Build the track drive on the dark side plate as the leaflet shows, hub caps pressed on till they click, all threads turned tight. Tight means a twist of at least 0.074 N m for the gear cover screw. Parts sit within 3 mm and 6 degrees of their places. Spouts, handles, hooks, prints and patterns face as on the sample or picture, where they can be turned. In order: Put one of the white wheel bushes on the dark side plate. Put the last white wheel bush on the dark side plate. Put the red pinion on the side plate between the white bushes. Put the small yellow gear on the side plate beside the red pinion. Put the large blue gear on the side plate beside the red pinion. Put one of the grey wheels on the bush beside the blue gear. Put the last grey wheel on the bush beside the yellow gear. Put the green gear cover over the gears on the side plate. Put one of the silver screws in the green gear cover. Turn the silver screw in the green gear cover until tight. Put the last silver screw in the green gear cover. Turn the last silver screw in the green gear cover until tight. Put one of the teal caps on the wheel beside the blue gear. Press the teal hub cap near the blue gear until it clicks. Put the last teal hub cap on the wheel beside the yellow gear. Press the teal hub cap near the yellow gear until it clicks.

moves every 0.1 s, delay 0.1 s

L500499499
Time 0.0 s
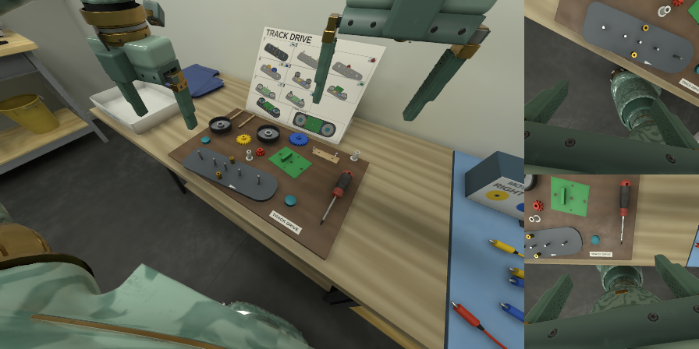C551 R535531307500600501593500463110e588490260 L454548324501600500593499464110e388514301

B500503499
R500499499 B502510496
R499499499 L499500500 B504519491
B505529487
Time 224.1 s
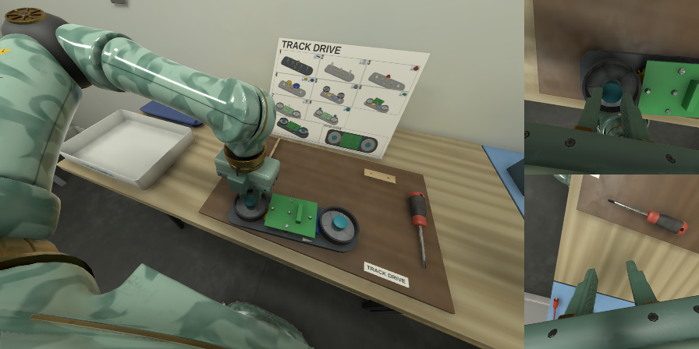C551 R610560270500600501483499598039e633526205 L494587302500600499592500460010e425520325

hold
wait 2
L500503500
L500506500
L500508500
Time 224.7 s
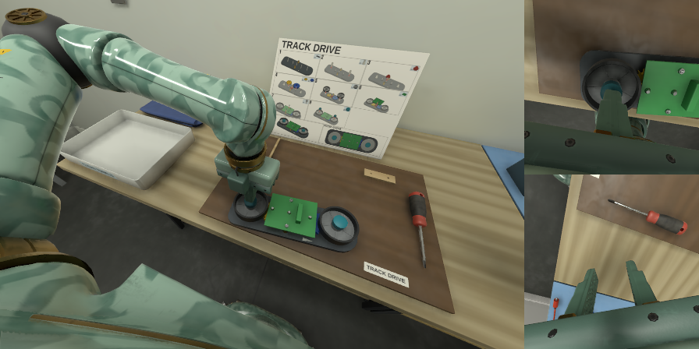C551 R610560270500600501483499598039e633526205 L494587303500600499592500460000e425521325

L499509499
L499514499
L499517499499500500500
L499518500
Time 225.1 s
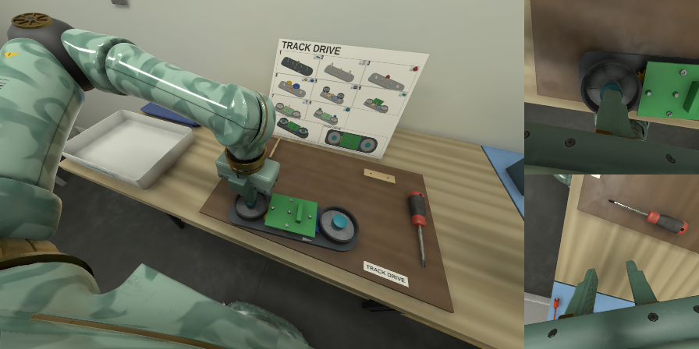C551 R610560270500600501483499598039e633526205 L494589303501600500592500460000e425522325

L499516499
L499511499
L499506499
L499501499
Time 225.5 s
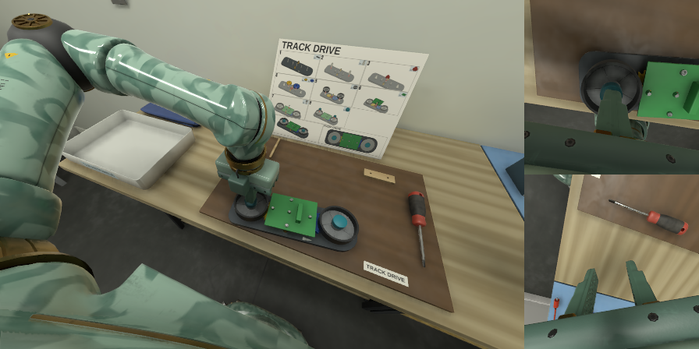C551 R610560270500600501483499598039e633526205 L494589303501600500592499460000e425522325

L500496499500500500540e500500500
hold
L500497499
hold
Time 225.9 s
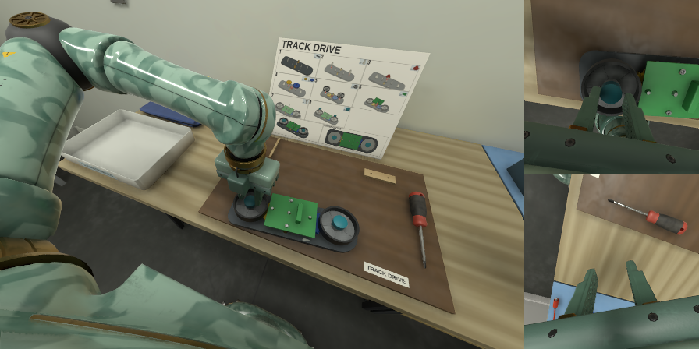C551 R610560270500600501483499598039e633526205 L494587302500600499592499460040e425522325

L500500500
L499505500
L499510500
L500510500
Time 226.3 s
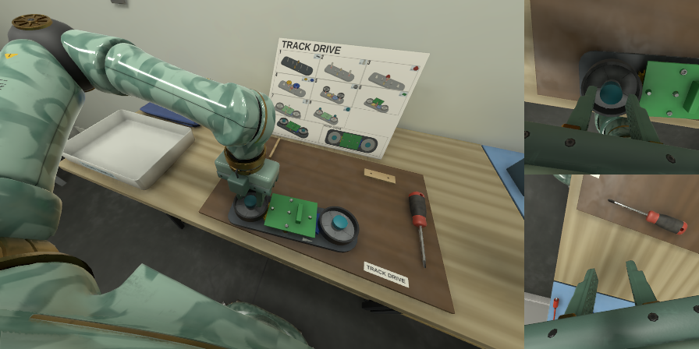C551 R610560270500600501483499598039e633526205 L494589302500600499592499460040e425522325

L500506500
L500503499
hold
hold
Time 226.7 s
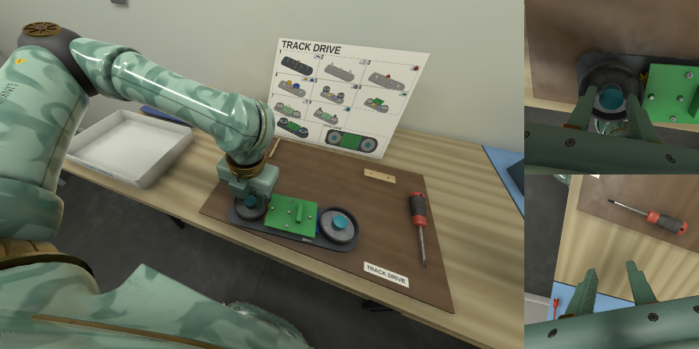C551 R610560270500600501483499598039e633526205 L494591302500600499592499460040e425524325

L500499500500500500460
hold
hold
hold
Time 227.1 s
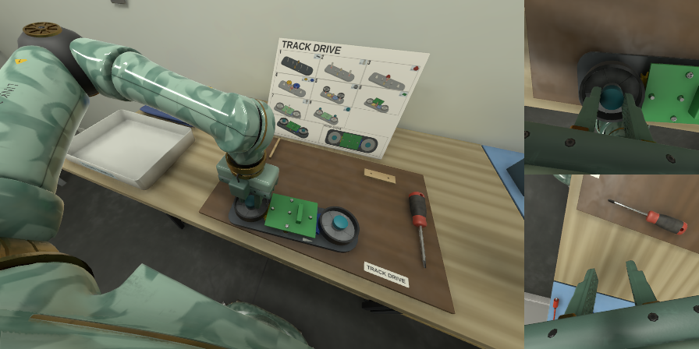C551 R610560270500600501483499598039e633526205 L494591302500600499592499460029e426524325

hold
L500498500
L500497500
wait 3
L499499499
L499501499500500499510
hold
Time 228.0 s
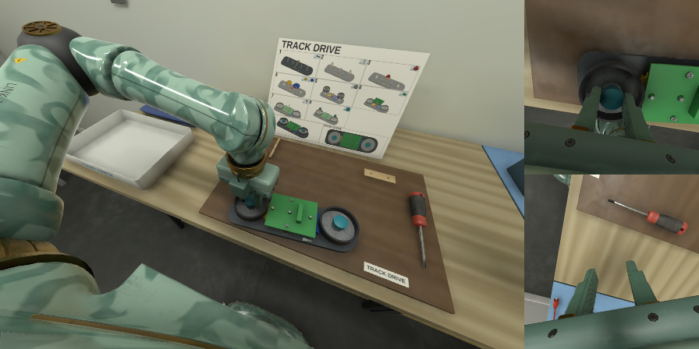C551 R610560270500600501483499598039e633526205 L494591303500600499592500460029e426524325

hold
hold
L500498500
L500489500
L498478501500499500500
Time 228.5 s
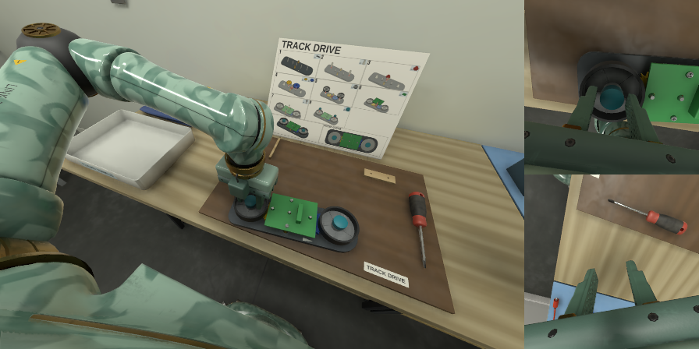C551 R610560270500600501483499598039e633526205 L494591303501600499592499460039e425524325

L492463504500493501500
L484452509500486501500
L472451518500479500500
L460458525500474500500
